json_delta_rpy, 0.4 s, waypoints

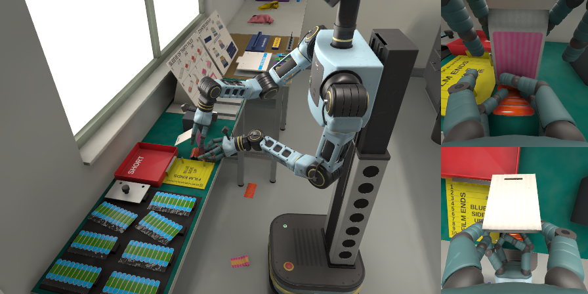R 538 -13 893, 24 4 -97, -4 -100 -5, 53, tips 19 -40 132, 19 29 131, -19 62 131, -19 -49 131. L 514 -7 829, 95 -4 -30, -4 -100 1, 36, tips 19 -14 117, 19 -66 131, -19 -18 130, -19 18 131. Base. Camera 335 1083 1675, 9 -79 -60, -100 -8 -3

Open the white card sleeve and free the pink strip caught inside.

{"right": {"position": {"x": 0.5, "y": -12.5, "z": 5.2}, "rotation": {"roll": 7.1, "pitch": -0.3, "yaw": 0.2}, "grip": 0.42, "thumb": {"thumb_x": 0.0, "thumb_y": 9.1, "thumb_z": -3.0}, "index": {"index_x": 0.0, "index_y": 10.1, "index_z": 0.2}, "middle": {"middle_x": 0.0, "middle_y": -0.1, "middle_z": -0.3}, "ring": {"ring_x": 0.0, "ring_y": -0.1, "ring_z": 0.4}}, "left": {"position": {"x": -0.7, "y": 2.0, "z": -5.7}, "rotation": {"roll": 0.1, "pitch": 0.5, "yaw": 0.2}, "grip": 0.32, "thumb": {"thumb_x": 0.0, "thumb_y": -0.1, "thumb_z": 0.0}, "index": {"index_x": 0.0, "index_y": 1.0, "index_z": 0.2}, "middle": {"middle_x": 0.0, "middle_y": -0.5, "middle_z": 2.2}, "ring": {"ring_x": 0.0, "ring_y": 0.3, "ring_z": 0.6}}, "base": {"forward": -0.1, "left": -0.1, "turn_left": 0.0}}
